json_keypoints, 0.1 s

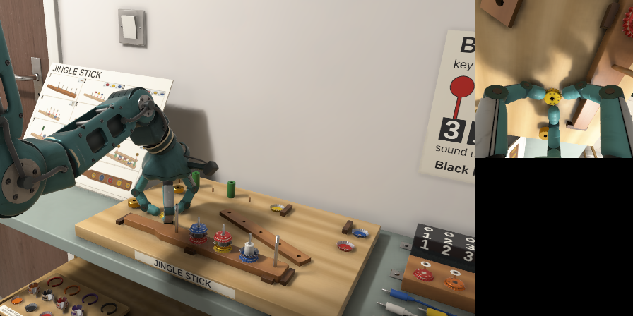R 443 19 25, 0 0 -100, -96 28 0, 30, tips 0 -24 136, 20 12 137, -20 12 137. Base. Camera -133 -460 414, 82 46 -33, 50 -86 5
{"arm": {"points": [442.9, 18.9, 144.7, 467.0, 12.0, 24.7, 418.7, 25.8, 24.7], "thumb": [0.0, -23.6, 136.3], "index": [20.1, 11.6, 136.6], "middle": [-20.4, 11.8, 136.5]}, "base": [0.0, 0.0, 0.000]}

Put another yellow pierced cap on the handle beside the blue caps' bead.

{"arm": {"points": [442.9, 18.8, 144.6, 466.7, 12.0, 24.6, 419.0, 25.6, 24.6], "thumb": [0.0, -23.1, 136.8], "index": [20.0, 11.5, 136.6], "middle": [-20.3, 11.7, 136.6]}}
